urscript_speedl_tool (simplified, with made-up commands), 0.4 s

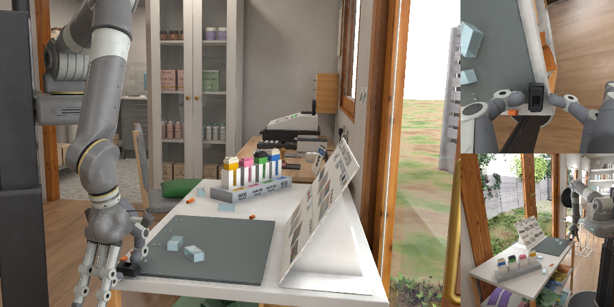R -222 429 942, 17 96 21, -41 27 -87, 39, tips 0 -33 158, 30 124 157, 0 30 159, -30 123 158. Base. Camera 438, 0 17 99, 100 -1 0

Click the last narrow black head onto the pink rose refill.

speedl(in_tool([-0.001, 0.000, 0.000, 0.00, 0.01, 0.00]), a=5)
rq_move(203)
set_thumb([0.000, 0.015, 0.000])
set_index([0.000, 0.000, 0.000])
set_middle([0.000, -0.012, -0.001])
set_ring([0.000, -0.003, 0.001])
set_base([0.000, 0.000, 0.000])
